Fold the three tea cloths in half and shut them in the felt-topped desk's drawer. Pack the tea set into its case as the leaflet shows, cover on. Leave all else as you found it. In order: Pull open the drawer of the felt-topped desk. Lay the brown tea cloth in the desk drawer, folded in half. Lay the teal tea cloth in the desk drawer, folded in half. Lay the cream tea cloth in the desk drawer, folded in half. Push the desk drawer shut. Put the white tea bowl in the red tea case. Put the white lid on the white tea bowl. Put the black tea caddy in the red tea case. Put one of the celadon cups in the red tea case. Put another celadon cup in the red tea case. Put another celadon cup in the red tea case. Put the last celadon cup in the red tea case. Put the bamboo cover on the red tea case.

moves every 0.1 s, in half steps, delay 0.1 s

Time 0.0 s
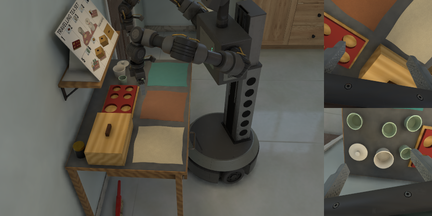C543 R433772697500600500528500404110e469700747 L454773584500600500528500404110e510701558

hold
B500500498
B498500491
B496500482
B495500473
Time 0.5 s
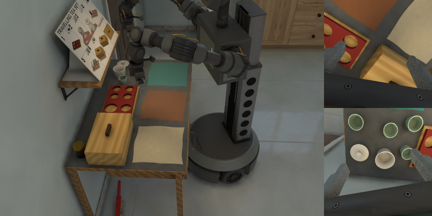C543 R434772700500600500526500404110e470700748 L453773586500600500527500404110e509701558

R503500505 B493500464
L499500503 B492500456
B490500449
R501498502 B489501441
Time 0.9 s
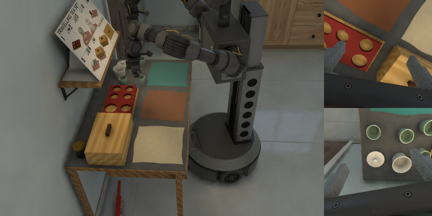C543 R443772719500600500514500401110e486700763 L448773604500600500514500401110e499701570

L501498502 B487501434
B486501429
L502498504 B485501426
B485501421
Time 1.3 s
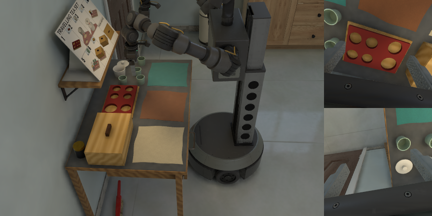C543 R460772744500600500496500400110e507700777 L444773629500600500496500400110e490701584

B484501419
R502500499 L500500500 B484501416
B484501416
R503498501 B484501416
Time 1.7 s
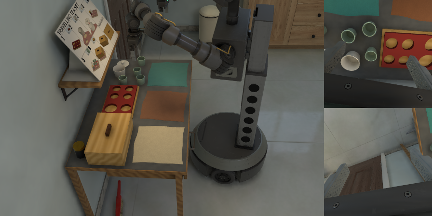C543 R490772770500600500472500404110e542700792 L446773663500600500472500404110e480701608

B483501416
B484501419
B485501423
B486501427
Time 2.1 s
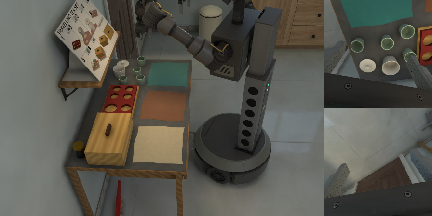C543 R525772790500600500450500414110e581700798 L457773696500600500450500414110e477701635

B487501431
R499500498 B488501437
R499500498 B489501444
L498500496 B490501451
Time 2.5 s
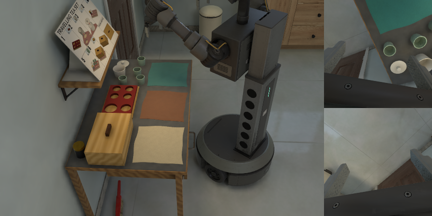C543 R560772799500600500432500427110e621700794 L473773723500600500432500426110e479701662

B492501460
R497500499 B494501469
B495500476
R497500499 L497500499 B497500485
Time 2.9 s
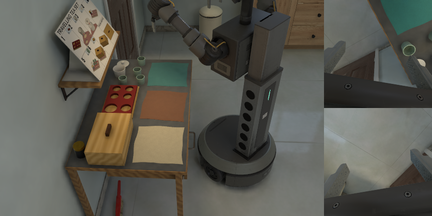C543 R575772801500600500426500433110e634700790 L481773733500600500426500433110e482701670

R497498499 L498500496 B498500493
B490500498
B475500500
B461500501
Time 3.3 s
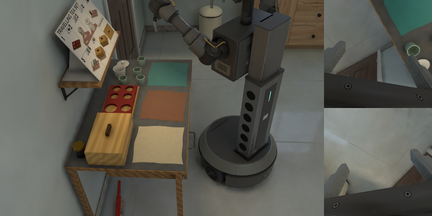C543 R579772800500600500424500435110e639700788 L484773733500600499424500435110e483701672

B456500502
B460500501
B473500501
B489500502
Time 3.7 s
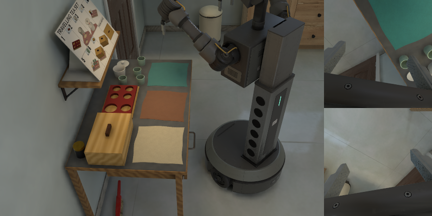C543 R592770784499600501424500435110e651700773 L498771717499600501424500435110e496701657

B499500506
B500500512
B498500521
R503494492 B497500529
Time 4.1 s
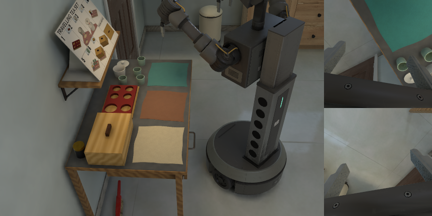C543 R587772785500600500426500433110e649700773 L494773716500600500426500433110e496701654

B497500537
R496502500 L496502500 B496500544
B495500551
R499500498 B495500556
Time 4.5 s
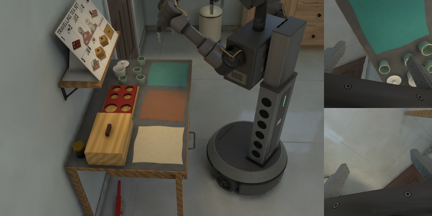C543 R569772777500600500436500423110e631700775 L487773696500600500436500423110e496701635

R500496496 L502498495 B494500563
B494500568
R497500499 L499500498 B493500573
B493500577
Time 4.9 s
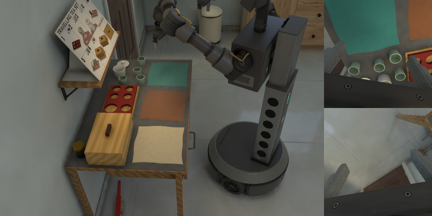C543 R548772765500600500450500414110e613700773 L481773671500600500450500414110e499701616

B492500580
B492500584
B492500584
B492499587
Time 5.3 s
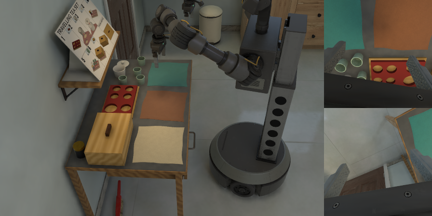C543 R523772742500600500471500404110e584700766 L480773635500600500471500404110e510701587

L501500497 B492499587
B492499588
B492499585
B492500582
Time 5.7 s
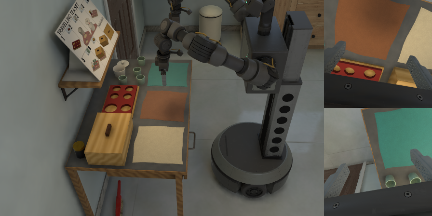C543 R500772708500600500500500400110e549700745 L489773592500600500500500400110e536701552

B492500579
B492500577
B493500572
L500500500 B494500568
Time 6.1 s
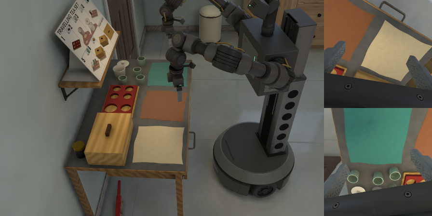C543 R491772677500600500522500402110e530700724 L506773562500600500522500402110e560701533

L499500503 B494500562
B494500557
B495500550
R502500504 B496500543
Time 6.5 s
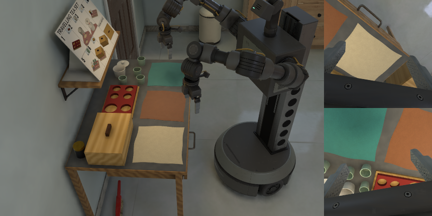C543 R488772655500600500537500407110e521700710 L520773545500600500537500407110e576701525

B496500535
L498500501 B497500528
B498500520
L499498503 B499500512
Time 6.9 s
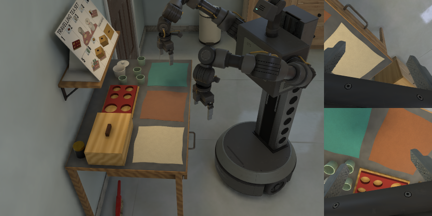C543 R488772641500600500546500411110e514700696 L532773533500600500546500411110e591701519

R499500503 L497500504 B499500504
hold
hold
hold
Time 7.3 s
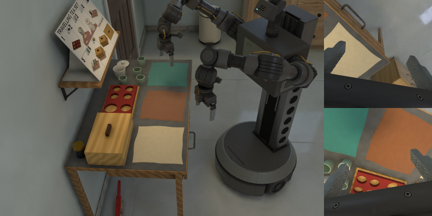C543 R488772640500600500547500412110e513700696 L532773533500600500547500412110e592701519

L501500497
hold
hold
hold
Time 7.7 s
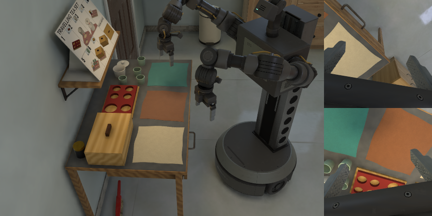C543 R488772640500600500547500412110e513700696 L532773533500600500547500412110e592701519

L501502502498504501460
L501508502496508502460e505492502
L502514504495516504460e509490500
L501520506492524506460e506498495
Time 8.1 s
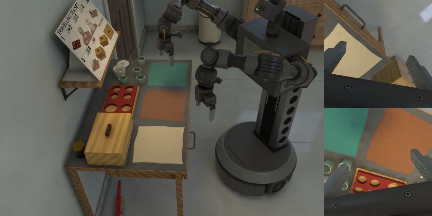C543 R488772640500600500547500412110e513700696 L532774533499600498542499409093e593700519

L502526508490530507460
L503530510488534508460
L503532510488536508464
L503532510486538509500
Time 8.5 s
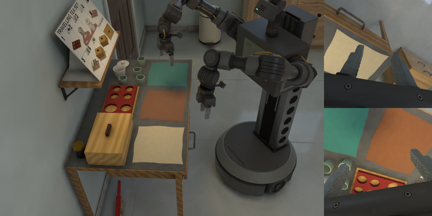C543 R488772640500600500547500412110e513700696 L533780535493599491521493402035e594702517

L501532511486538509500
L502532513488536508500
L502532513488536508500
L501532511489536510500
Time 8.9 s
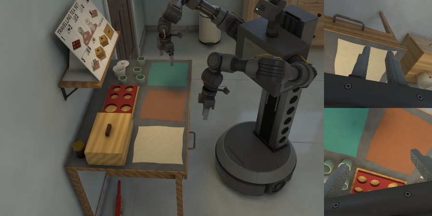C543 R488772640500600500547500412110e513700696 L533786538484598486496485401028e594703515

L501532511487538511500
L502532513486538509500e500506496
L502530513488538508500e497506499
L502530513488536508500
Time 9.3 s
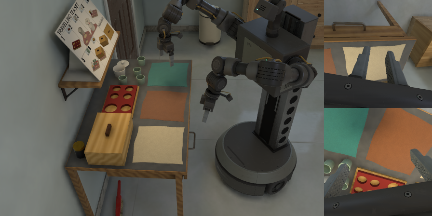C543 R488772640500600500547500412110e513700696 L533793540474595483472475407028e594705514

L502530513488536508500
L502532513486536509500
L502532513486538509500
L502532514488538508500
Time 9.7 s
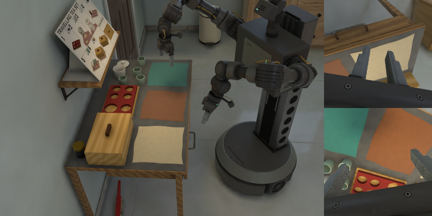C543 R488772640500600500547500412110e513700696 L533799542464592482452465419028e592708513

L502532514488538508500
L501532515489536510500
L500530513487536511500
L502530514486536509500e494522492
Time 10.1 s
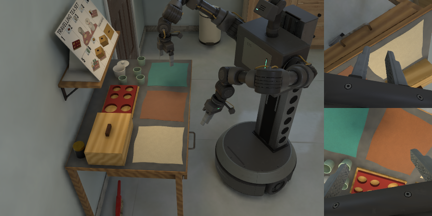C543 R488772640500600500547500412110e513700696 L533805545454588485436456437028e591713510

L502530514486536509500e495524489
L502532514488538508500e498530486
L501532515488538508500e500538478
L502532514488536508500e500540478
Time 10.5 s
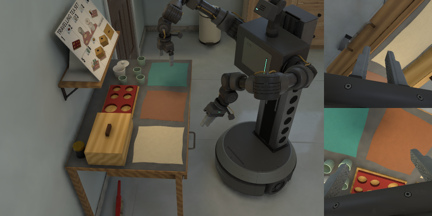C543 R488772640500600500547500412110e513700696 L534812548446584490425447460028e590719507

L503532516486536509500
L503530516486536509500
L502530517489538510500
L502532514489536510500
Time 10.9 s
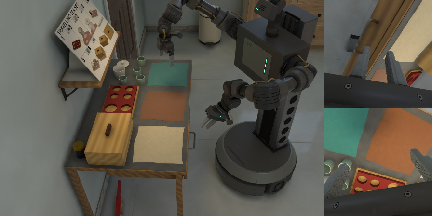C543 R488772640500600500547500412110e513700696 L534817551441580496421441481028e590726504

L501536515488534508500
L498540514490528507500
L492548515494520505500
L486556513497514504500e496562491
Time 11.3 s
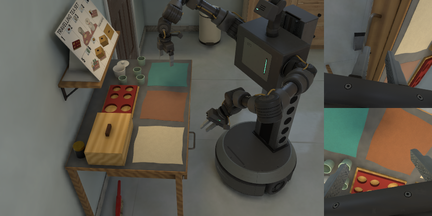C543 R488772640500600500547500412110e513700696 L534826554436577504423436504028e593741497

L482564513
L480566510
L480562510500500500500
L482552509
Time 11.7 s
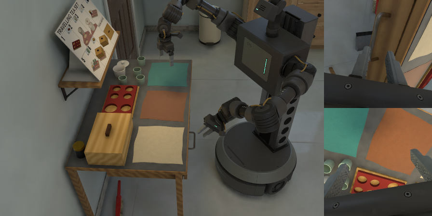C543 R488772640500600500547500412110e513700696 L530837556436577506424436507028e592750498

L488538508
L493524503
L496512502
hold
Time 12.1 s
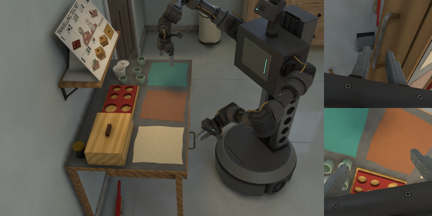C543 R488772640500600500547500412110e513700696 L528845557436577506423436507028e590759499

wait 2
L498502501
L494506501
L489512501
L485516501
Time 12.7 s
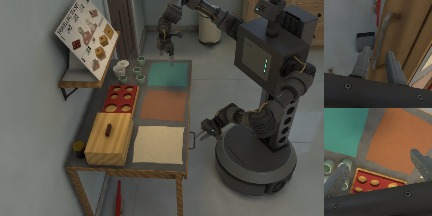C543 R488772640500600500547500412110e513700696 L527845557436577506424436507028e590760499

L481520502
L479524501
L479524501
L481520502e490510507
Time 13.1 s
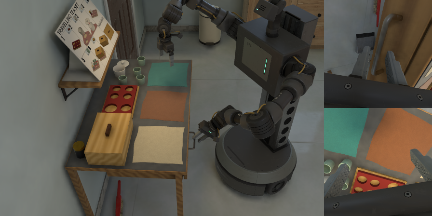C543 R488772640500600500547500412110e513700696 L523850558436577506423436507028e588764501

L487514502
L492508502
hold
hold
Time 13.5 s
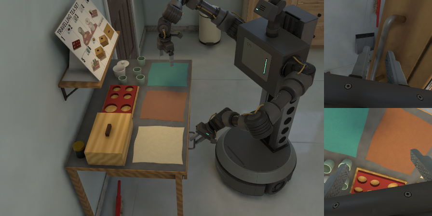C543 R488772640500600500547500412110e513700696 L520852558436577506424436507028e587765502

L500500500
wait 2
L500500500501502502493
hold
L502500499500500500493
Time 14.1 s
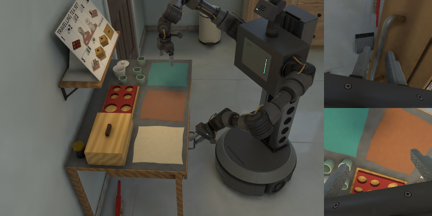C543 R488772640500600500547500412110e513700696 L520852558436576507424435507021e588765502

L502500499500500500493
hold
L500500500500500500494
hold
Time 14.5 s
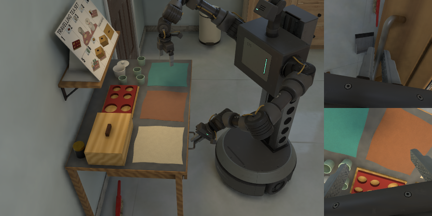C543 R488772640500600500547500412110e513700696 L520852558436576506424435507010e588765502

L501502502499500498497
hold
L500502500498500501497
L500502500498502501497
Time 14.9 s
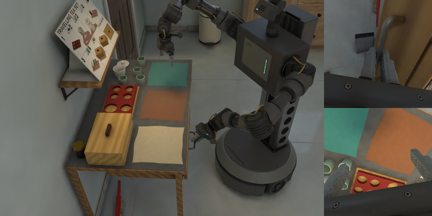C543 R488772640500600500547500412110e513700696 L520852558436576506424435507010e587765502

L500502500498502501497
L501502502499502498497
L501502502499500498497
hold
hold
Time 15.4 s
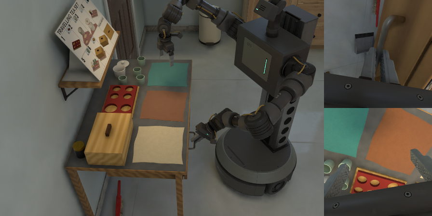C543 R488772640500600500547500412110e513700696 L520852558436576506424436507010e587765502

L500502500498502501497
L500502500498502501497
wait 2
L504502500500502500497
L511502499500502500497
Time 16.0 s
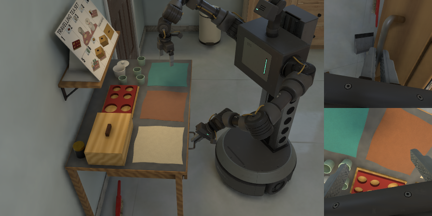C543 R488772640500600500547500412110e513700696 L520852558436576506424435507010e588765502

L520502499
L526502499
L534502497
L540502496
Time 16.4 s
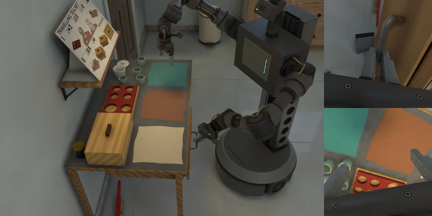C543 R488772640500600500547500412110e513700696 L524852558435576506424435506010e589766501

L549502496e521498483
L553502495e522496485
L556502495e526502481
L554502496e530508479
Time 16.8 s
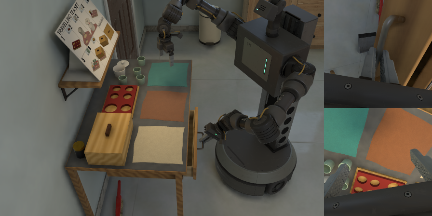C543 R488772640500600500547500412110e513700696 L533852557435576506424435506010e593766497

L556502495e533510477
L555502494e534508479
L556502495e538512477
L555502494e541514478
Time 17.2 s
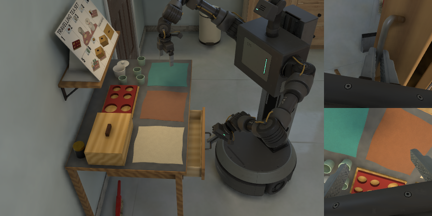C543 R488772640500600500547500412110e513700696 L545852556435576506424435507010e601768492

L555502494e543518479
L555502494e546520480
L555502494e554524478
L555502494e562528477
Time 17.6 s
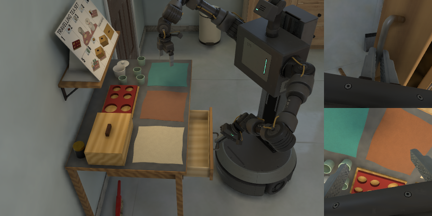C543 R488772640500600500547500412110e514700696 L555852555435576506424435507010e611772487

L555502494e567532479
L555502494e572536483
L550502494e577540485
L546502494e573536489
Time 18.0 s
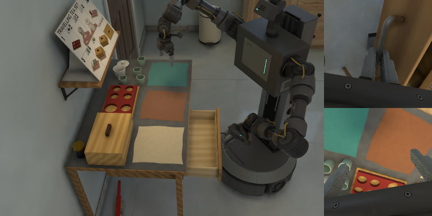C543 R488772640500600500547500412110e513700696 L564852554435576507424435507010e621777484

L538502495e564532494
L531502496e555528498
L522502496e539518499
L516502497497500499500e526512499
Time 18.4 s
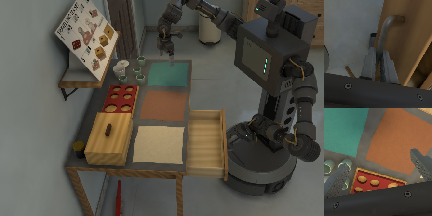C543 R488772640500600500547500412110e513700696 L572852553435576507424435507010e636784482

L510502497
hold
hold
hold
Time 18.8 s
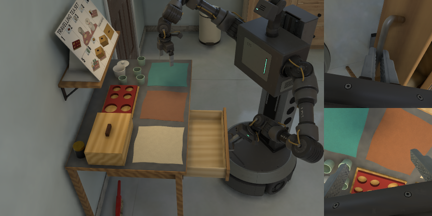C543 R488772640500600500547500412110e513700696 L573852553435576506424435507010e638785482

L505502497
L510502497497500499497
L516502497499500498497
L522502496
L529502495
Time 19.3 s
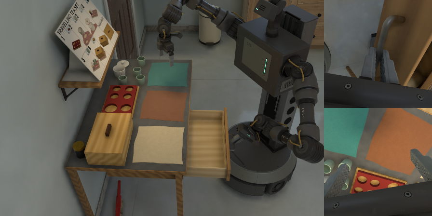C543 R488772640500600500547500412110e513700696 L574852553436576506424435506010e640786482

L533502495
L533504495
L528502498
L520502499500502500500e561530517
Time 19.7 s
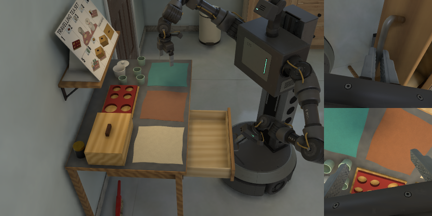C543 R488772640500600500547500412110e513700696 L580852553436576506424435506010e651790483

L513504498e565534520
L510504497497500499500
L507504497497500499500
hold
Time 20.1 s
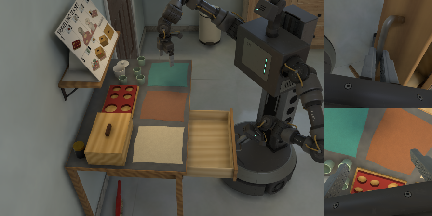C543 R488772640500600500547500412110e513700696 L582852552435576507424435507010e661796486

hold
hold
L501504497499502498514
L501504497499502498513
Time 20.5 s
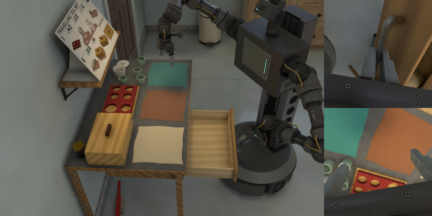C543 R488772640500600500547500412110e513700696 L582852552435576506424435506010e662796486

hold
L500502500498500501500
L500500500
hold
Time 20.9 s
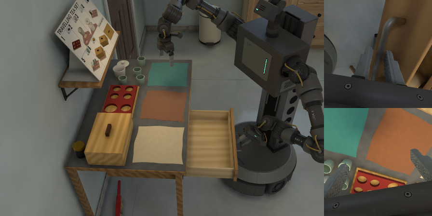C543 R488772640500600500547500412110e513700696 L583853552436576506424436507023e662796486

hold
hold
R501502497500496500460 L498500501501500497500e470480488
R504504494500494500460e505492496 L498500501501500493500e437456475
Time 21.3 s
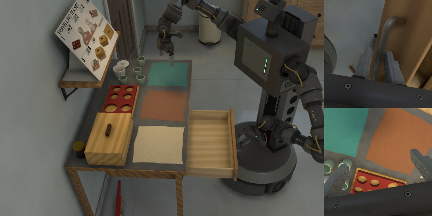C543 R488772640500600500547500412110e513700696 L583853552436576506424435507023e662796486

R506506490500490500460e507486492 L498500501500502491500e402432467
R506506488500488500460e508486489 L500502500499500489500e382416472
R506506486500486500473e508488489 L503502496498500487500
R508508485500484500500e507488488 L504502498499500485500e341388497
